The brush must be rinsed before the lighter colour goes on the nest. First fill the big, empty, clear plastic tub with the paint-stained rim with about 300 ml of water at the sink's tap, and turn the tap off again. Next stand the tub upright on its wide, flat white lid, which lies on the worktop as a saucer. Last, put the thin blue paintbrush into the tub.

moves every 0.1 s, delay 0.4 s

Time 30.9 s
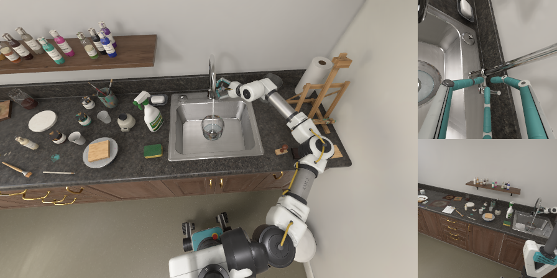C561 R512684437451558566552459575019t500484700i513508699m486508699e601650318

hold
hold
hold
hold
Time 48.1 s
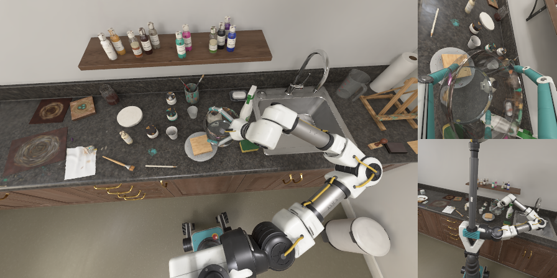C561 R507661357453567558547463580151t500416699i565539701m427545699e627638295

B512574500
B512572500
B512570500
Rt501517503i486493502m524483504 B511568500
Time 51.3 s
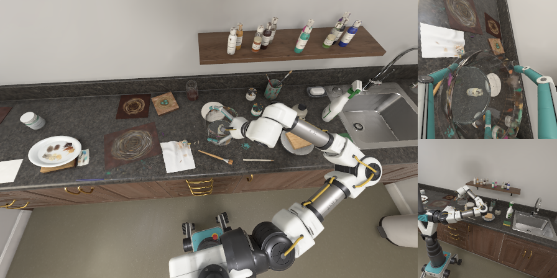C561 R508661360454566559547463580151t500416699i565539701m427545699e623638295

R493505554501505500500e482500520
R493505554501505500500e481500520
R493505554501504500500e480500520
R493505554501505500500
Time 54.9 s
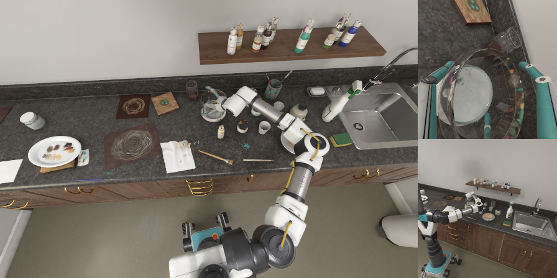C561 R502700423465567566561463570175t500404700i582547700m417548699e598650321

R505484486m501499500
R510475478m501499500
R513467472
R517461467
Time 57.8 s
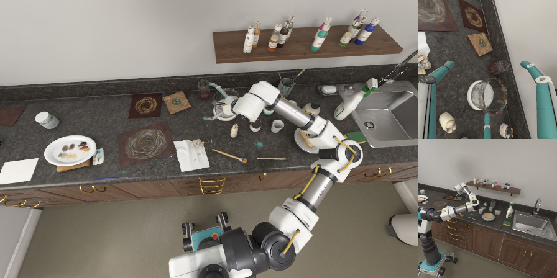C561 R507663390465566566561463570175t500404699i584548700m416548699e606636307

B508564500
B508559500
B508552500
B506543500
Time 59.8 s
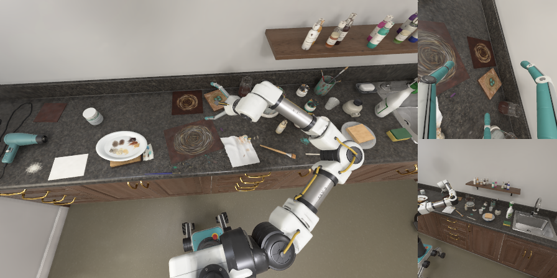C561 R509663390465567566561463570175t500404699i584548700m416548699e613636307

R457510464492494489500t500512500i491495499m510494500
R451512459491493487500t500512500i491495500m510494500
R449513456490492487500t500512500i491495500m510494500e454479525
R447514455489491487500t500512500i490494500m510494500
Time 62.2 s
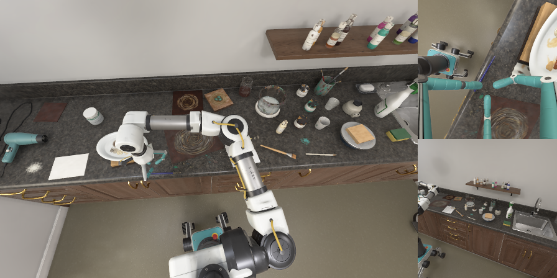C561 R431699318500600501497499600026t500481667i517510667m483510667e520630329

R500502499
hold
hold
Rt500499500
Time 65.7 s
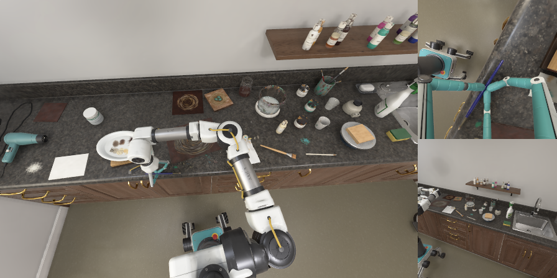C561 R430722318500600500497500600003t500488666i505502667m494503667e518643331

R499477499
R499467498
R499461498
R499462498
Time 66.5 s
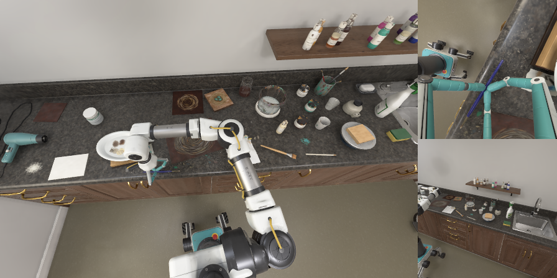C561 R431713317500600500497500600003t500489666i505503667m495503667e519638330

hold
hold
R507497503501502500500
R516494509503505499500
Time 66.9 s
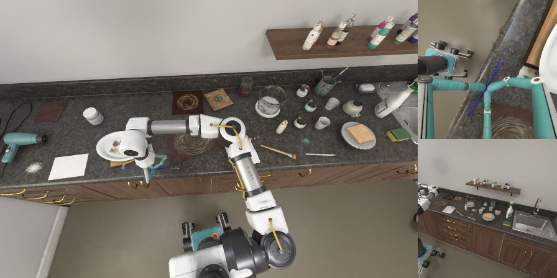C561 R431706318500600500497500600003t500489666i505503667m495503667e519635329

R527490516506509499500
R534487521507511499500
R542484526509513499500
R549482530510515499500
R554480533512517499500e549477500
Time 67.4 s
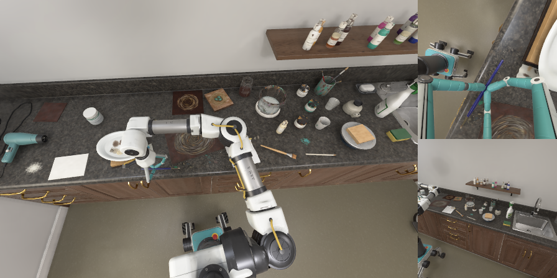C561 R433705319500600501498499600003t500489666i505503667m495503667e521634330

R556479534512518499500
R555478534512518500500
R555479534512517501500
R555480535513517501500
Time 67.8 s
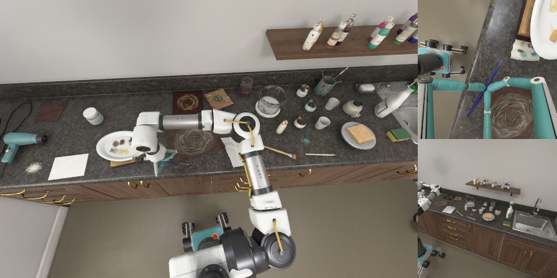C561 R445700327502599510512490599003t500489666i505503667m495503667e532629331

R556480535513517502500
R555479534513517502500
R555479534513517503500e551491487
R555479535513516503500e550492485
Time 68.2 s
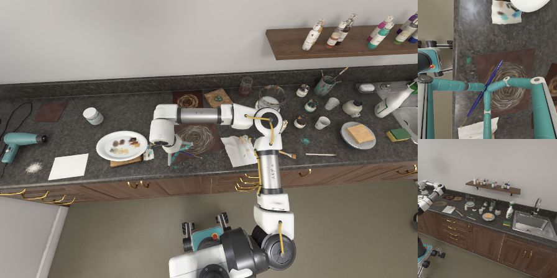C561 R464694340505597523532477592003t500489666i505503667m495503667e549622330

R555480535514516504500e551494483
R555480535514516505500
R556480534514516505500
R556479534513515505500
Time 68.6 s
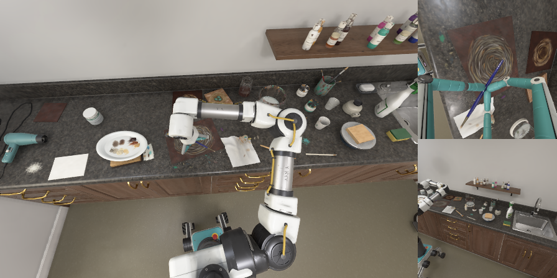C561 R484686354508593537551464578003t500489666i505503667m495503667e569618326

R556480534513515506500
R555480535514515507500
R555480535514515507500e544509477
R555480535515514507500
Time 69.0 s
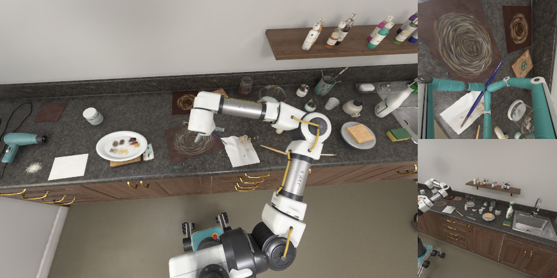C561 R503680367510586549566457562003t500489666i505503667m495503667e585618320

R555479535515514508500
R555480535515513509500
R556480535514513509500
R556480535515512509500
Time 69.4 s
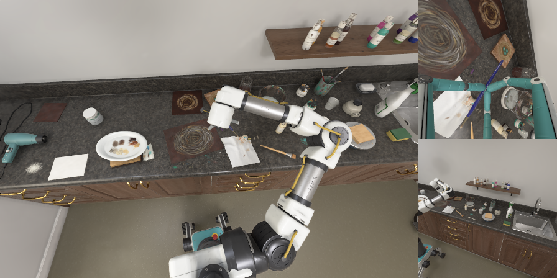C561 R519674378512580559577455545003t500489666i505503667m495503667e596620315

R556480535515512510500e532517475
R556480535515512510500
R556480535515511511500
R555481535515510511500
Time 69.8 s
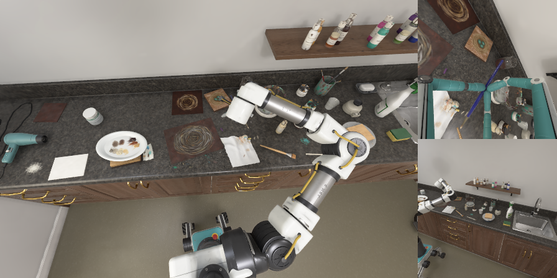C561 R537667391514571569587458526003t500489666i505503667m495503667e608624307

R555482535515510511500
R555485535515510511500
R555488535515509512500
R554492535515508512500
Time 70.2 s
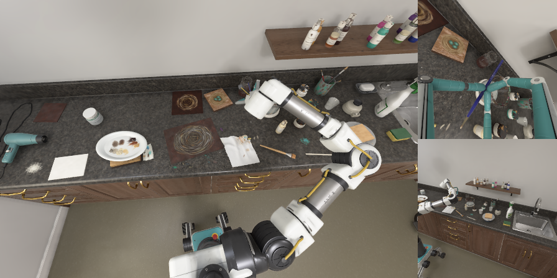C561 R555661403517561577594466507003t500489666i505503667m495503667e617629300

R554496534515508512500e514517484
R552500534514507512500e511514487
R548505533512506512500
R536517530505505510500
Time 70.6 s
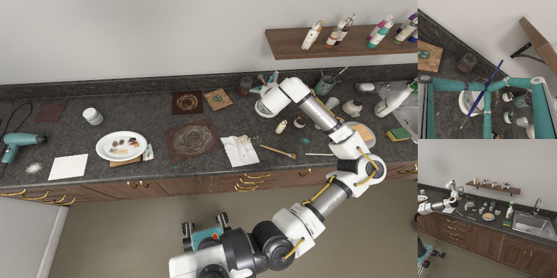C561 R574655416518551584597478492003t500489666i505503667m495503667e623636294

R523530526498503507500
R509540522492502505500
R502544519488501503500
R500546517486500503500
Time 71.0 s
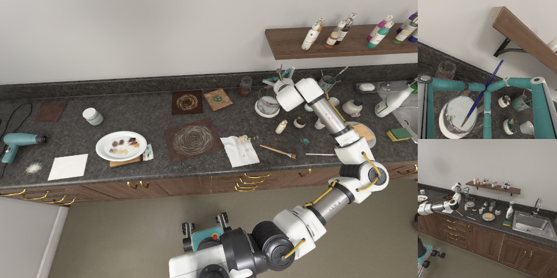C561 R591654428519540590598494482003t500489666i505503667m495503667e627640290

R499545517486500503500
R499544516487500503500e483501523
R499541514489500503500
R500533511
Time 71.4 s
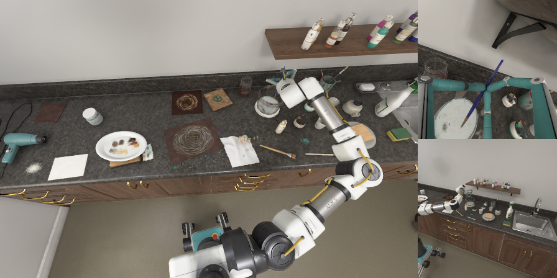C561 R597666436519546587598500479003t500489666i505503667m495503667e624642294

R500527508496500501500
R500519506
R500515503
R499508501
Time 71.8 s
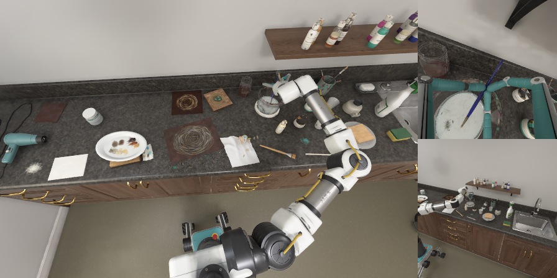C561 R597682441517559579598500479003t500489666i505503667m495503667e619642301

R499504500
R499500499
hold
hold
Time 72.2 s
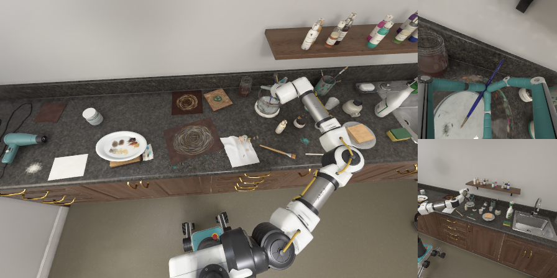C561 R597691444517562576598500479003t500489666i505503667m495503667e616643304

hold
hold
hold
hold
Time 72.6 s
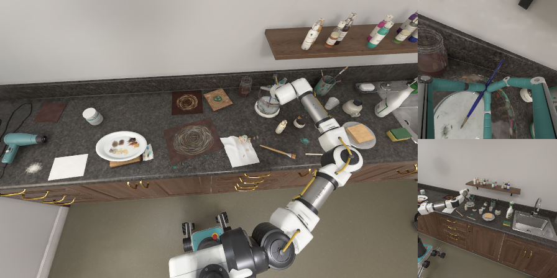C561 R597692445517562577598500479003t500489666i505503667m495503667e616644304

R498497498
hold
hold
R499498498
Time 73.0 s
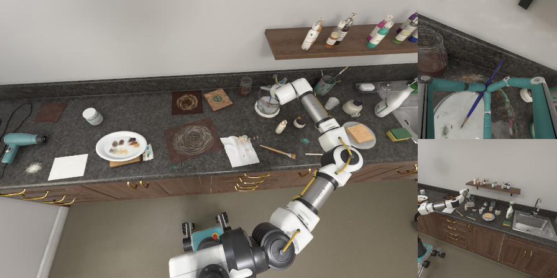C561 R597692445517562577598500479003t500489666i505503667m495503667e616644304

hold
Rt500503499
Rt500501499i499500498m501499498
Rt500497501i505503500m495503500
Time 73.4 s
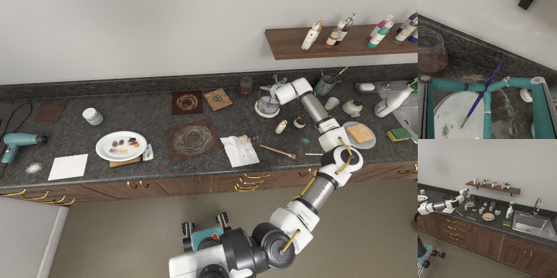C561 R597692444517562577598500479003t500489666i505503667m495503667e616644304

Rt500494501i510506501m490505501
Rt500494501i510505501m490505501
hold
Ri502501500m498501500
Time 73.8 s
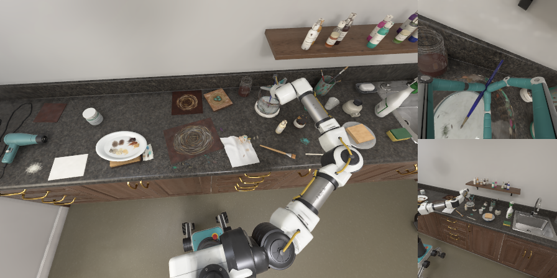C561 R597692444517562577598500479003t500489667i505503667m495503667e616644304

hold
hold
hold
hold
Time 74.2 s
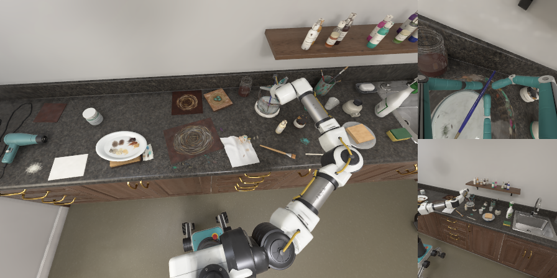C561 R597692444517562577598500479023t500482668i515509667m485509667e616644304

hold
R499497498
R499491498
R499483498
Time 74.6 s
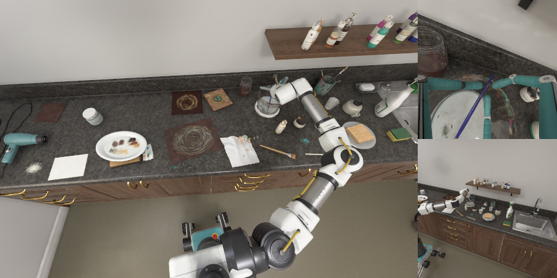C561 R597692444517562577598500479023t500482668i516509668m484509668e616644304

R498471497
R498462495
R498457489
R498456480
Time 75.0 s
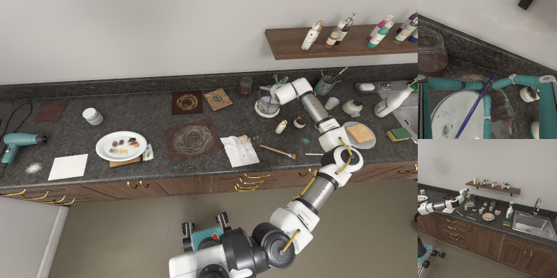C561 R597692444517562576598500479023t500482668i516509668m484509668e616644304

R497462465
R496469452e522497472
R496475442e527501464
R496478438
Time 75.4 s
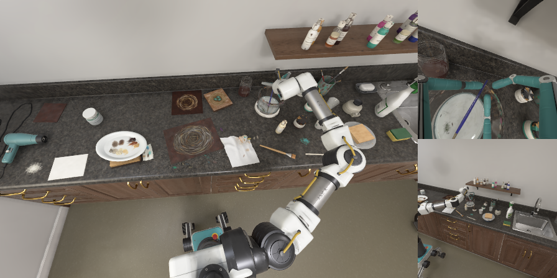C561 R597680443517562577598500479023t500482668i516509668m484509668e617640302

R495480437
R495481437
R496481439
R496482444
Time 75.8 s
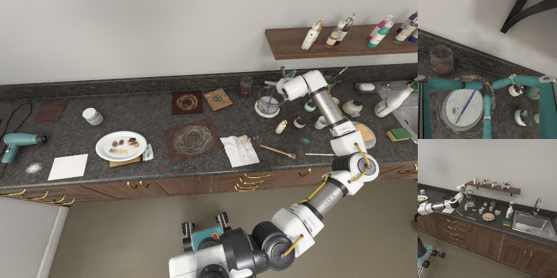C561 R596671431517562577598500479023t500482668i516509668m484509668e623640295

R497485454
R497489466
R498494480
R498496490
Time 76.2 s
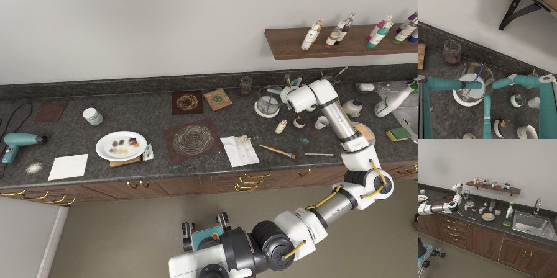C561 R595665411516562577598500479023t500482668i516509668m484509668e631643283

hold
hold
hold
hold
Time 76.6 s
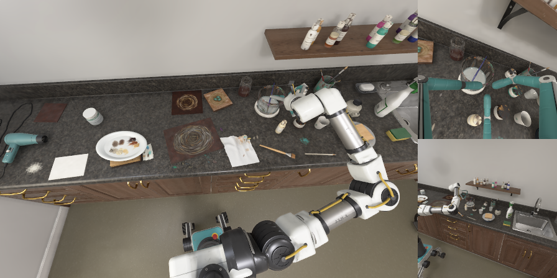C561 R594661399516562577598500479023t500482668i516509668m484509668e634646277

hold
hold
hold
hold
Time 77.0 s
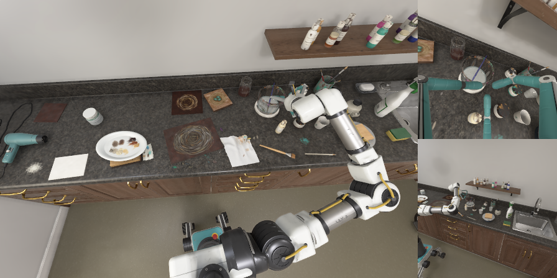C561 R594661398516562577598500479023t500482668i516509668m484509668e634646277

hold
hold
hold
hold
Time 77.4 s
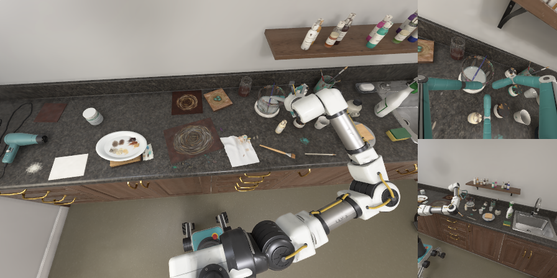C561 R594661398516562576598500479023t500482668i516509668m484509668e634646277

done
